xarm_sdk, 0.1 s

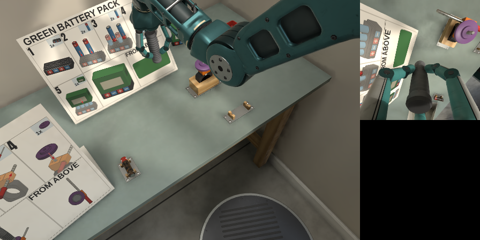R 537 273 171, -1 0 -100, -97 -24 1, 26, tips 0 -21 152, 18 10 152, -20 12 152. Base. Camera -61 233 650, 56 0 -83, -15 -98 -10
arm.set_servo_cartesian([536.7, 273.3, 170.6, 179.6, 0.2, -76.0])
arm.set_gripper_position(152)
arm.move_thumb(0.0, -21.1, 151.8)
arm.move_index(17.6, 10.2, 152.1)
arm.move_middle(-20.0, 11.6, 152.3)
base.move(0.0, 0.0, 0.0)

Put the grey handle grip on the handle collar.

arm.set_servo_cartesian([550.2, 256.1, 179.4, 180.1, -0.1, -77.7])
arm.set_gripper_position(68)
arm.move_thumb(0.0, -12.6, 148.3)
arm.move_index(4.3, 2.1, 145.5)
arm.move_middle(-6.3, 4.3, 146.1)
